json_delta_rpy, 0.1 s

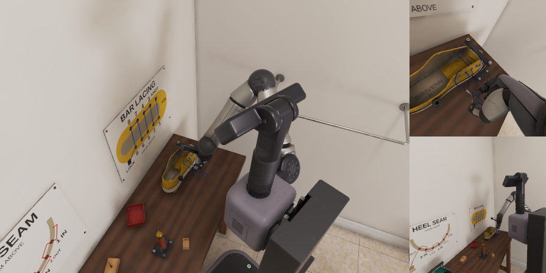R 389 -75 114, 2 44 -90, 48 -79 -38, 0, tips 15 33 91, 16 44 92, 6 38 52, -8 36 47. Base. Camera -161 426 1098, 48 -49 -73, -71 -71 0

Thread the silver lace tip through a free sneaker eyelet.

{"arm": {"position": {"x": 15.5, "y": 1.9, "z": 10.0}, "rotation": {"roll": -4.1, "pitch": -0.7, "yaw": -2.5}}}
